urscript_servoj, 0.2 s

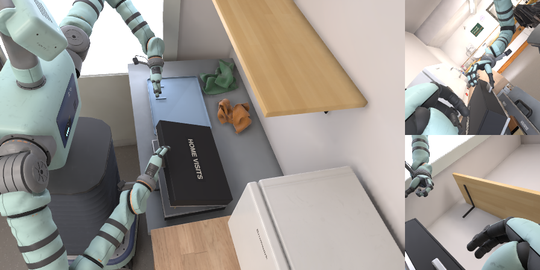R joints 20 49 -49 124 19 -1 24, 367 -19 166, 37 72 -59, 28 52 81, 55, tips 13 4 104, 18 71 106, 3 72 105. L joints 72 103 -101 123 -10 44 49, 327 250 192, 9 -46 -88, -18 86 -47, 30, tips 13 -10 91, 13 -68 92, 5 -37 62. Torso joints 288. Base. Camera 381 -592 1061, 11 60 -79, 99 -3 12
servoj([0.3490, 0.8574, -0.8572, 2.1676, 0.3235, -0.0108, 0.4252]) # right
rq_move(81) # right
set_thumb([0.013, 0.004, 0.104]) # right
set_index([0.018, 0.071, 0.106]) # right
set_middle([0.003, 0.072, 0.105]) # right
servoj([1.2523, 1.7897, -1.7673, 2.1533, -0.1761, 0.7622, 0.8470]) # left
rq_move(161) # left
set_thumb([0.013, -0.010, 0.091]) # left
set_index([0.013, -0.068, 0.092]) # left
set_middle([0.005, -0.037, 0.062]) # left
set_torso([0.288])
set_base([0.000, 0.000, 0.0000])

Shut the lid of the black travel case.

servoj([0.3462, 0.8675, -0.9440, 2.0731, 0.2501, 0.1885, 0.3551]) # right
rq_move(88) # right
set_thumb([0.012, 0.006, 0.104]) # right
servoj([1.2524, 1.7891, -1.7673, 2.1525, -0.1763, 0.7626, 0.8471]) # left
rq_move(160) # left
set_thumb([0.012, -0.010, 0.091]) # left
